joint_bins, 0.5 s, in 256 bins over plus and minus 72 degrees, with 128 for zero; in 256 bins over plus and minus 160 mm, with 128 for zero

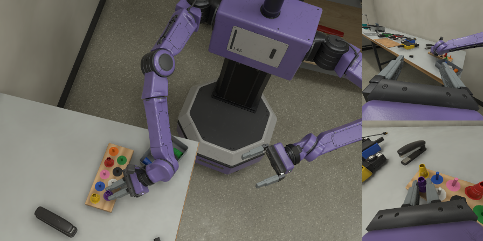R joints 96 12 51 51 -102 -84 -48, 756 -282 45, 57 -67 -48, -76 -65 1, 21. L joints 106 71 60 124 113 -14 -22, 550 125 176, 68 -73 -7, -73 -68 -5, 94. Torso joints 645. Camera 1102 -16 1530, -42 -9 -90, -35 93 7

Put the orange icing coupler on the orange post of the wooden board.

130 129 128 129 129 127 127 98 128 128 128 128 128 128 128 255 128
